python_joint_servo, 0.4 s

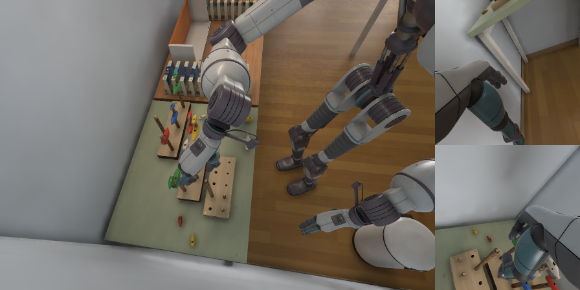R joints 68 15 -64 107 24 -88 54, 654 162 1003, 5 3 -100, 95 31 6, 20, tips 24 30 133, 25 86 135, 9 54 92. L joints -32 13 18 121 30 -41 -13, 249 383 652, 0 0 -100, -100 0 0, 119, tips 21 14 152, 30 -130 154, 6 -130 154. Torso joints 531. Base. Camera 621 402 1627, -6 -46 -89, -96 28 -8
right.servo_j([1.189, 0.258, -1.121, 1.869, 0.420, -1.541, 0.934])
right.gripper.move(0.020)
right.move_thumb(0.024, 0.030, 0.133)
right.move_index(0.025, 0.086, 0.135)
right.move_middle(0.009, 0.054, 0.092)
left.servo_j([-0.560, 0.219, 0.315, 2.113, 0.523, -0.718, -0.225])
left.gripper.move(0.119)
left.move_thumb(0.021, 0.014, 0.152)
left.move_index(0.030, -0.130, 0.154)
left.move_middle(0.006, -0.130, 0.154)
torso.move(0.531)
base.move(0.000, 0.000, 0.000)

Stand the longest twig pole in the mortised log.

right.servo_j([1.177, 0.236, -1.152, 1.851, 0.378, -1.545, 0.975])
right.gripper.move(0.021)
right.move_index(0.025, 0.087, 0.135)
right.move_middle(0.009, 0.054, 0.093)
left.servo_j([-0.560, 0.220, 0.315, 2.114, 0.525, -0.717, -0.224])
left.move_thumb(0.021, 0.013, 0.152)
